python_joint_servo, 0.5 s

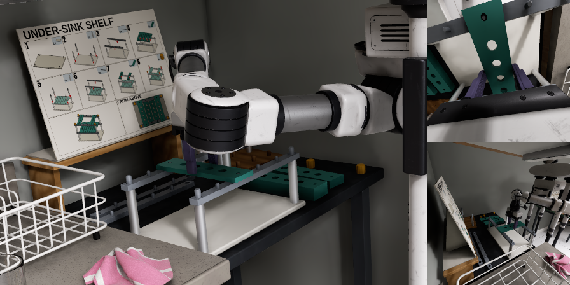R joints -76 95 78 122 80 97 132, 628 97 1005, 0 0 -100, -1 100 0, 57. Torso joints 661. Base. Camera -320 1098 1406, 65 -72 -25, -75 -65 -9
arm.servo_j([-1.320, 1.650, 1.368, 2.133, 1.391, 1.696, 2.301])
arm.gripper.move(0.057)
torso.move(0.661)
base.move(0.000, 0.000, 0.000)

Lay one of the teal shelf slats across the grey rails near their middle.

arm.servo_j([-1.319, 1.649, 1.370, 2.134, 1.393, 1.695, 2.301])
arm.gripper.move(0.071)
